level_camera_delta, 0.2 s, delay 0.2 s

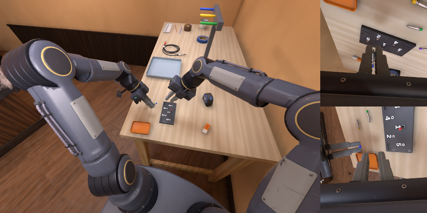R 47 474 418, -48 87 13, 84 50 -22, 16. L -45 537 430, 57 80 -19, 4 21 98, 5. Camera 626, 0 79 62, 100 0 0

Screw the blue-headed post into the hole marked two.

R475511506 L520496504517519481495
